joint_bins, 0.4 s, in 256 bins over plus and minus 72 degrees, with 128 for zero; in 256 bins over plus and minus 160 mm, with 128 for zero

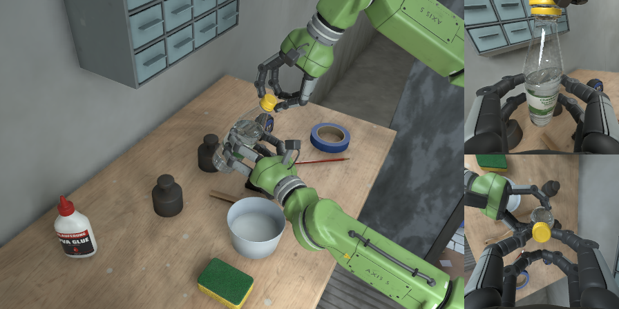R joints -43 70 -2 48 146 111 160, 609 302 1173, 29 31 -91, 83 39 40, 24, tips 19 -19 145, 18 21 145, -18 5 140, -18 -5 140. L joints 27 -11 16 92 87 -29 2, 625 357 1070, 100 4 4, 5 -95 -31, 51, tips 18 35 147, 18 -32 146, -18 -32 146, -18 34 146. Torso joints 802. Camera 79 696 1581, 66 -37 -65, -47 -88 3

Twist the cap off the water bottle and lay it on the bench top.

128 128 128 128 128 128 128 18 128 129 127 128 126 127 128 127 129 128 129 129 128 128 128 128 128 128 128 73 128 128 128 128 128 128 128 128 128 128 128 128 128
